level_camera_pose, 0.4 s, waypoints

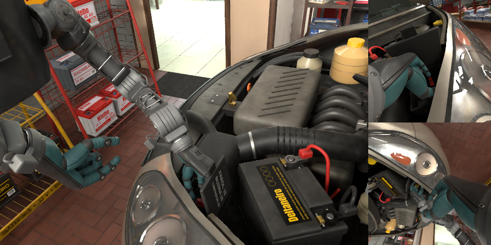R -166 348 413, 72 16 67, -19 98 -3, 17, tips 15 25 124, 16 69 125, 7 43 74, -10 40 66. L -19 617 519, -6 95 -30, -87 10 49, 21, tips 16 -23 124, 15 -73 125, 6 -44 68, -10 -41 60. Camera 1367, -6 58 81, 100 10 0
R458587353572516567481598497017t500500500i500500500m500500500r500500500 L495654380494595470413510549021t500500500i500500500m500500500r500500500

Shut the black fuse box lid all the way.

Ri500501500m500500499 L495647382494595469413510549000t500491499i501509498m500500504r500501504
